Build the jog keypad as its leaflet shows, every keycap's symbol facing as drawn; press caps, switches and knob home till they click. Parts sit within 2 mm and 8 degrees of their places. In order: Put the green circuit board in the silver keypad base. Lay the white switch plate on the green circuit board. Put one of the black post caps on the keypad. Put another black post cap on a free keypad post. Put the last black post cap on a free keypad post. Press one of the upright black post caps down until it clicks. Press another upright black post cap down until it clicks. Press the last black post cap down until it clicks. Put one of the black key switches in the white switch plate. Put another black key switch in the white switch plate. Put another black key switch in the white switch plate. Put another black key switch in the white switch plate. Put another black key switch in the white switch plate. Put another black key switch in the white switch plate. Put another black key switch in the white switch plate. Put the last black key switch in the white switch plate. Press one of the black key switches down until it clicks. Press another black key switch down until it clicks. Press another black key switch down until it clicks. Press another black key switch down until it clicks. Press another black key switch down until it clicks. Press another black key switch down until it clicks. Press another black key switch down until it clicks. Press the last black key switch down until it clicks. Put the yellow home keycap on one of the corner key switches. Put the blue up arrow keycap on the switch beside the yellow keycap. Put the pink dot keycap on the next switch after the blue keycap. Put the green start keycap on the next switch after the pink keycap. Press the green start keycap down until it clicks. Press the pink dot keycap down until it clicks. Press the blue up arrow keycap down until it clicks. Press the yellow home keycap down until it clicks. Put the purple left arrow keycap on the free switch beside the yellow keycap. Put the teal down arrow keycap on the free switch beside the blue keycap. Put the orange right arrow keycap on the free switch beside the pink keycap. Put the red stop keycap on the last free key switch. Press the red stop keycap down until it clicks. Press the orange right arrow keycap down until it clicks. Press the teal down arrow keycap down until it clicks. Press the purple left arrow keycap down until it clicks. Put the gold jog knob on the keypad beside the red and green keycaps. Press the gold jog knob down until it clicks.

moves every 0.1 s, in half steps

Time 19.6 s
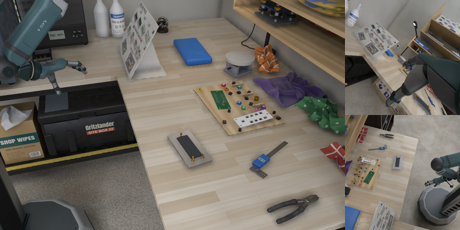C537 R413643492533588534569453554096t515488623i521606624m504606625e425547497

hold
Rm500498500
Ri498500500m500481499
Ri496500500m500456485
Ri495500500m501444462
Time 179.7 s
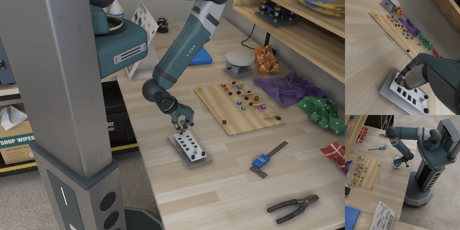C537 R515682470500600500592500539000t514539623i516556626m506544574e536556475

hold
Rt502498502i500499499
hold
R502506501
R502492501t503499501
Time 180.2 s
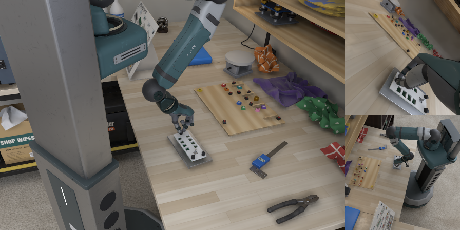C537 R515682470500600500592500539000t514538625i516556625m506544574e536556475

R509486477500510500500t503499501
R519490436500530498500
R529496398500546498500t500501500
R534500378500556500500t499501499
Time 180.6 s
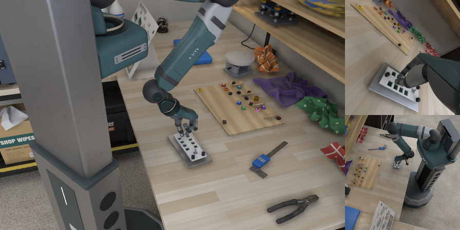C537 R518680462500600500596500527000t517537625i516555625m506544574e541555460

R532502381500554500500
R528500394500546500500
R521502425498532500500
R511508460
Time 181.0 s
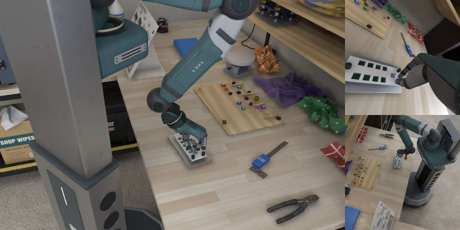C537 R524680440500600501600500492000t516538624i516555625m506544574e543553434

R503514487
R499514496
R500514498t499500500
R501516498
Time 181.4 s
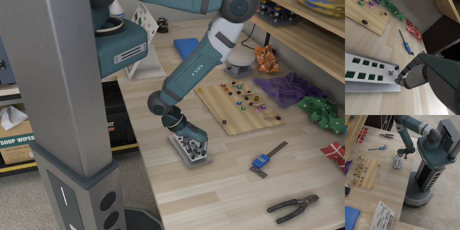C537 R524682437500600500599500489000t517539624i516555625m506544574e543554431

R502516500t499501500i500499500
Rt499505498i501495498m500500498
Rm500500497
Rt499504499m500500497
Rm500500497
R504506501t499502500i501497499
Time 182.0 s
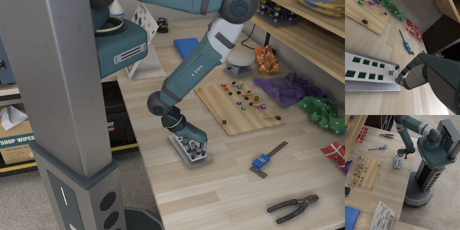C537 R524682437499600500599501489000t517541623i516555625m506544571e543554431

R504492499t499495501i500504500m500500501
R512478505500498498500t499486501i499512501m500499503
R522468515500494498500t498484501i498516501
R547472532500486500500m500500502
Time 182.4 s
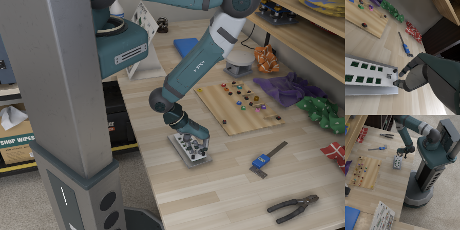C537 R526678438500600500600500491008t516530624i516564625m506543573e543550433

R581486552500480500500i499506500m500500502
R605496569500476500500t500498500
R613500575500476500500m500500501
R612500578500478500500
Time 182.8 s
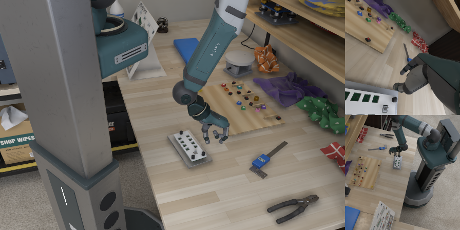C537 R546677450500600500600500506017t515524624i515570625m506543575e543539446

R611502576500482500500
R613502575500484500500
R613502575500486500500
R612500578500488500500
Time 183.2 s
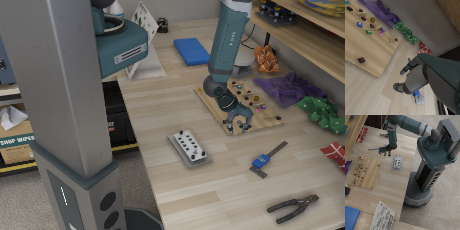C537 R569677465500600500598501518018t515524624i515570625m506543575e542536456

R612500578502488500500
R611502576501490498500
R611502576500490498500
R613502575500492500500
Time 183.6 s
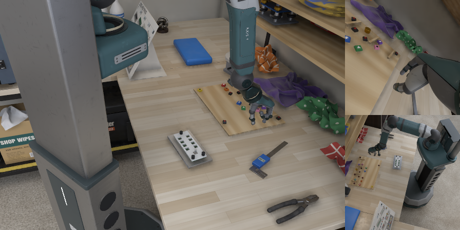C537 R592678480500600500597500526018t515524624i515570625m506543575e541541463

R611504576500492500500
R601510566501494498500
R586520557501496498500
R559522539501498498500
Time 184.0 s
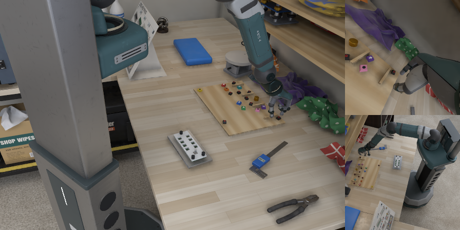C537 R613680494499600500595501530018t515524624i515570625m506543575e539554467

R527514518
hold
hold
hold
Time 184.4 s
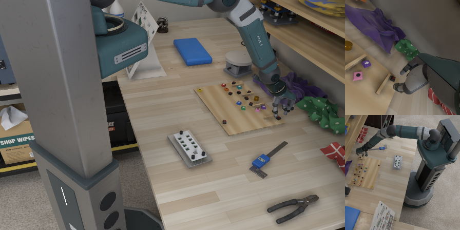C537 R616682496500600500595500531018t515524624i515570625m506543575e539559467

R501506506491486496500
R501512514484474492500
R500518516482470492500
R499520515484474494500
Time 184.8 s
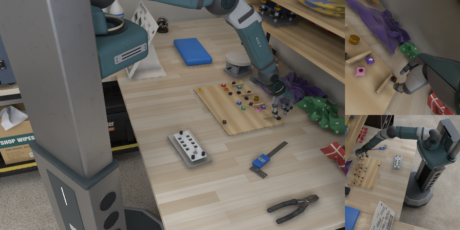C537 R617684498504600492590500544018t515524624i515570625m506543575e538562468

R500522508491484496500
R499522504
R500514500
hold
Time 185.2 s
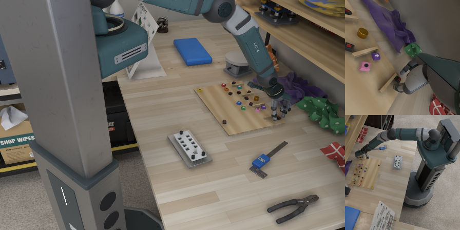C537 R617688499507599488587500550018t515524624i515570625m506543575e537567469

hold
hold
Rt500505500i500495500
hold
Rt500506500
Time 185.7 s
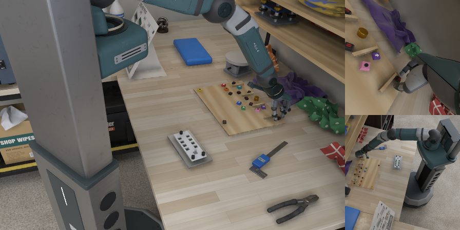C537 R617687499507599488587500550012t515527625i515566625m506543575e537567469

Rt500505500i500495500
Rt500505500i500495500
Rt500505500i500495500
Rt501506500i501495500
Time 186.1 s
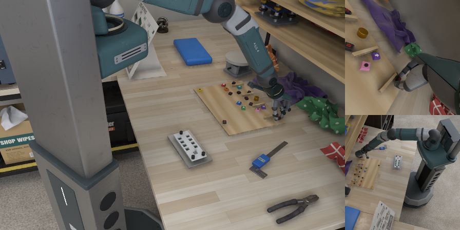C537 R617687499507599488587500550006t515531625i515562626m506543575e537567469

Rt500506500i500499500
Rt500506500
Rt500503499i500495499m500500499
Rt501503498i501494498m500500497
Rt501504498i501492498
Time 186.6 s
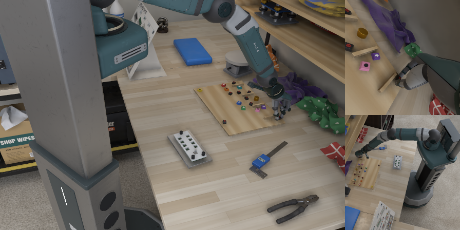C537 R617687499507599488587500550002t515535625i515561626m506543574e537567469

R500502500504506501500t501505499m500500497
R501502498512518505500m500500497
R501502496516526508500i501495499m500500497
R501502496521530509500
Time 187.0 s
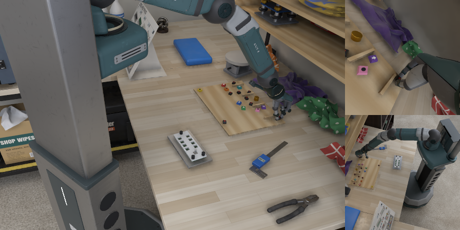C537 R617687499503600494591500540002t514534625i516559626m506544570e537568468

R501502498516526506500
R501502498509514504500
R500502500
hold
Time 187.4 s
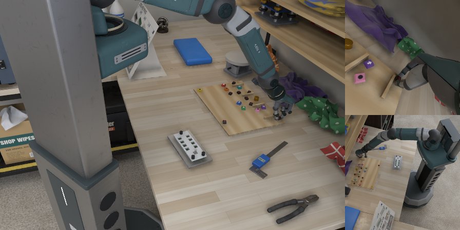C537 R617687499499600502596500529002t514534625i516559626m506543569e537568468

hold
Rt501503499i500497499
R500500500t501500500i500499500
Rt500498500i500502500
R500500500498498500500t500496500i500504500
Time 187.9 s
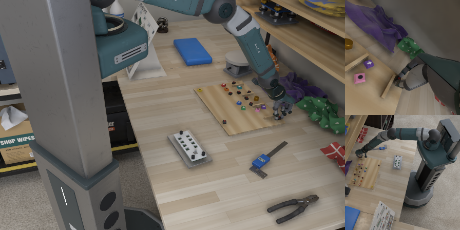C537 R617687499499600502596500530004t514533625i516560626m506543569e537567468

R499500502493490498500t500489499i499511499m500500501
R499502504491484496500i499512499m500500502
R500502502493488496500t501493500i500507500m500499503
R500500500496494499500t501498500i500502500m500499503
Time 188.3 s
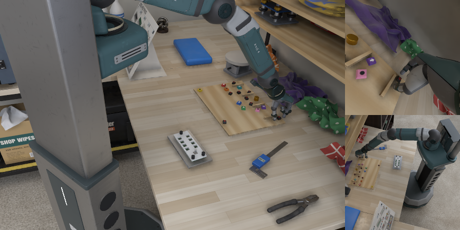C537 R617688499501600497593500537018t515524624i515571625m506543571e537568468

Rm500500502
R500500500500500500500m500501502
Rt500506500i500496500m500501502
hold
R500502500i500496500
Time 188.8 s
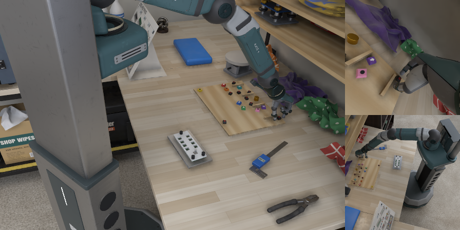C537 R617688499501600496593500537014t515527625i516568625m507543574e537568468

Rt500505500i500496500
Rt500505500i500496500
Ri500496500
Rt500506500i500495500
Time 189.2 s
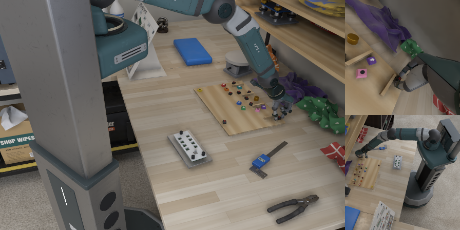C537 R617687499501600496593500537008t515531625i516564625m507543574e537568468

Rt500506499i500495500
Rt500506499i500495500
hold
Rt500504499i500496499
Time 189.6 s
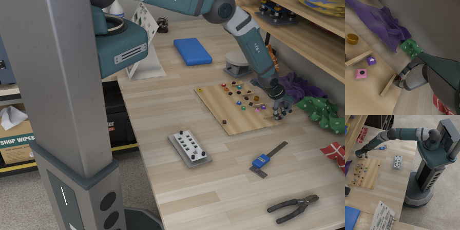C537 R617687499502600496593500537003t515534625i515560626m506544574e537568468

Rt501509497i501493497m500500497
R500504500t501512496i502490496
Rm500500497
Rm500500497
Rm500500497
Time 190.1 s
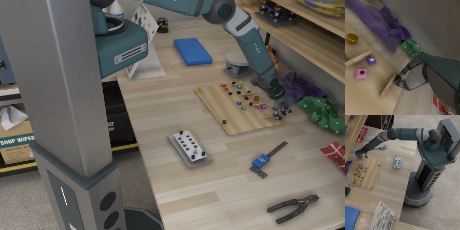C537 R617688499502600496593500537001t515535624i516559625m507544571e537568468

Rm500500497
hold
Rm500500497
R500500500
R500496500
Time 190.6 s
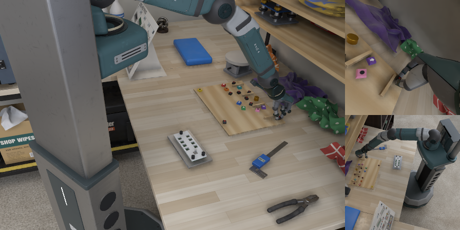C537 R617688499501600496593500537001t515535624i516559625m507544567e537568468

R500492500i501490497m500500497
R498486500
R491474498
R480462493m500501498
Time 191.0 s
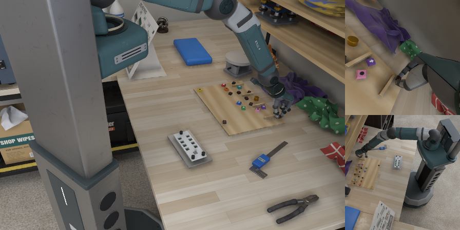C537 R616685499501600496593500537001t515536624i516559625m507544564e538564468

R448462482
R417470471
R397484466
R390494463
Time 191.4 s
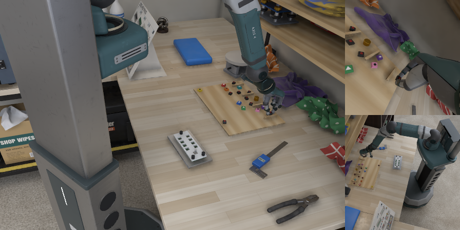C537 R602678494502600497593499537001t515536624i516559625m507545563e539546469

R386500462
R388502462
R388502462
R390502461
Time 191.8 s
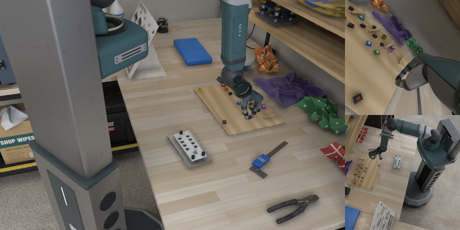C537 R579678486502600497593499537001t515536624i516559625m507545563e539539469

R388502462
R388502464
R388502464
R388502462
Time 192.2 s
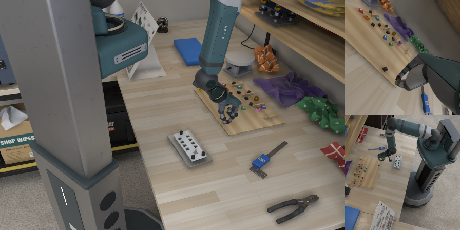C537 R556678479502600497593500538001t515536624i516559625m507545563e538537469

R390502461
R390504463500498500500
R390506463
R397508466
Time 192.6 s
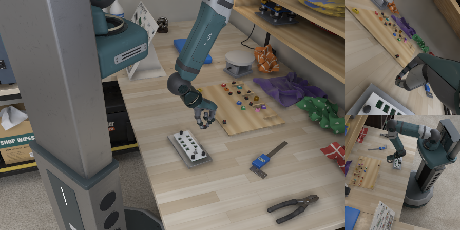C537 R534678471502600496592499538001t515536624i516559625m507545563e539544469

R426514475
R457520486
R480518493
R488512495
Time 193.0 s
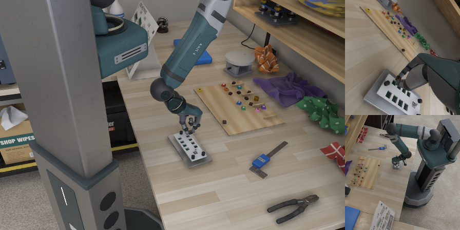C537 R522681467502600497592500538001t515536624i516559625m507545563e539552470

R493506498
Rt502510497
hold
hold
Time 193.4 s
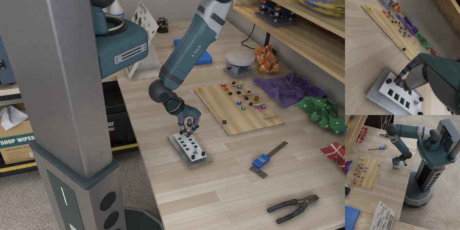C537 R522682467502600497592500538001t515535624i516559625m507545563e538554470

R500506498
R500510498
R500510498
R500506498
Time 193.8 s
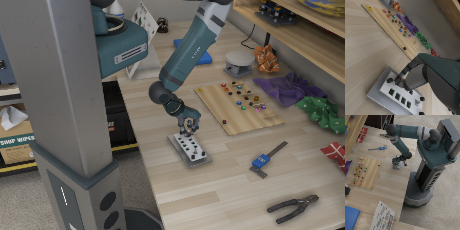C537 R521683467502600496592500538002t516535624i516559625m507545563e538555469

R500506498
hold
R500508500
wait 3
R501508498505510503500
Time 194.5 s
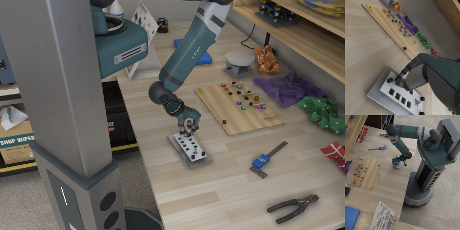C537 R521683467502600497593500538001t515536624i516559625m507545563e538555469

R501508496509516504500
R500508500498496499500
R497508505484472494500
R499508502489480497500
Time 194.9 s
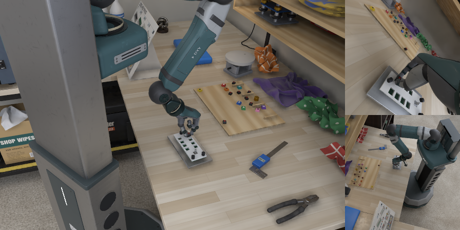C537 R521683467503600495591500541001t516536624i516559625m507545563e538555470

R500508498502504501500t500509497
R501508498507512502500
hold
hold
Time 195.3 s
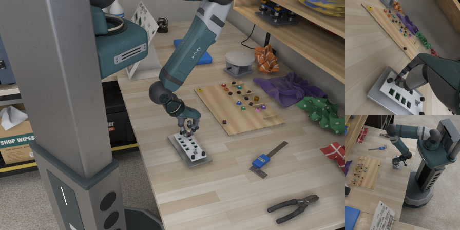C537 R521684467502600496592500538002t515535624i516559625m507545563e538555470

R500502498
R500498498
hold
R502500500500502500500
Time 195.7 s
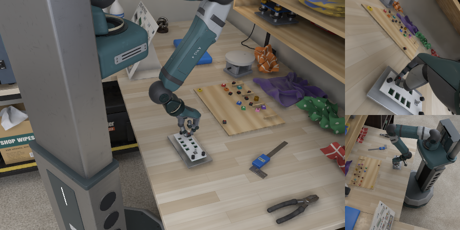C537 R521683467502600496592500538002t515535624i516559625m507545563e539555469

R502504500505508503500
R502506500507512502500
R500506502498496499500
R499506504488478495500
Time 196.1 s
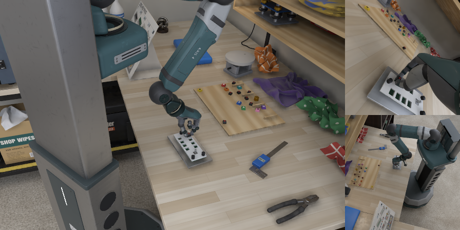C537 R522683467502600497593500538002t515535624i516559625m507545563e539555469

R500506502491486496500
R502508500502504501500
hold
R502508500502504501500
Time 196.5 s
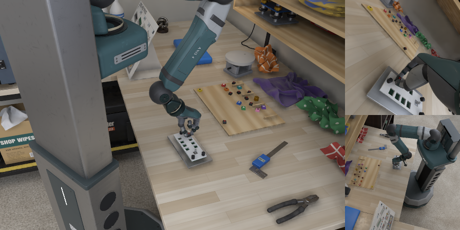C537 R522684467502600496592500539002t515535624i516559625m507545563e538555470

hold
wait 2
R500502500
R500498500
R498498499
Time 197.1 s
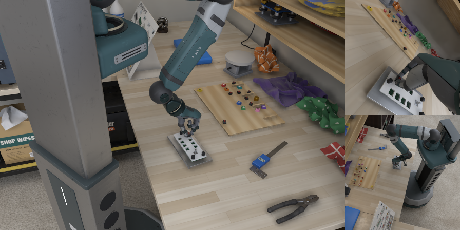C537 R522683467501600496592500538002t515535624i516559625m507545562e538554470

R497500497500502500500
R497504497504508501500
R500506498507510502500
R498506500498496499500
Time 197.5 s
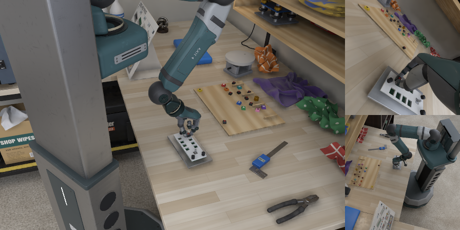C537 R521683466501600499594500534002t515535624i516559625m507545562e539555469

R499506502488480495500
R499506502491486498500
R500508500500502502500
R500508498505508503500
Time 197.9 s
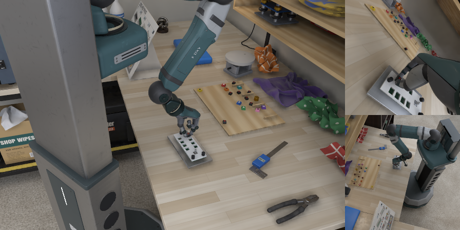C537 R521684467502600495592500540002t515535624i516559625m507545562e538555470

hold
Ri502489496
hold
R500506500
R500502500
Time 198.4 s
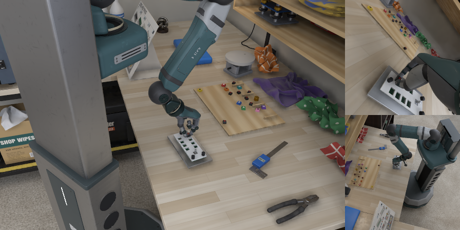C537 R521684467502600496592500538002t515535624i516558625m507545562e538555469

R500498500
R501498498
R501500498500502500500
R503504497504508501500
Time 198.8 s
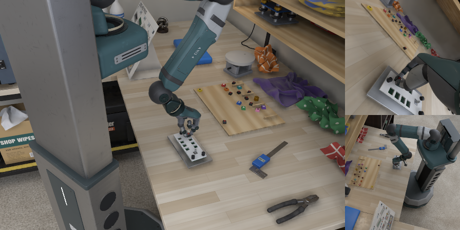C537 R521683466501600496593500538002t515535624i516558625m507545562e539555469

R501506498507512502500
R500506500498496499500
R499506504488480495500
R499506502491486498500
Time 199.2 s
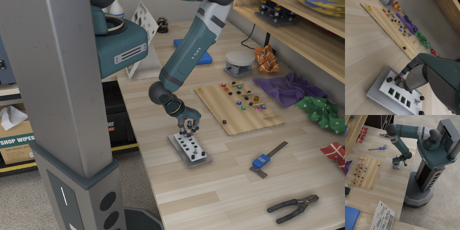C537 R522683466502600496593500538002t515535624i516558625m507545562e539555469

R500508500500504502500
R501508498505508503500
Rt502510498
hold
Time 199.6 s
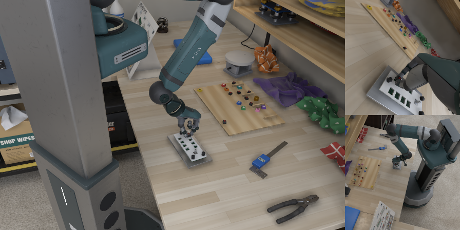C537 R522683466501600496592500538002t515535624i516558625m507545562e539555469

hold
R500502500
R500500500
R499500502
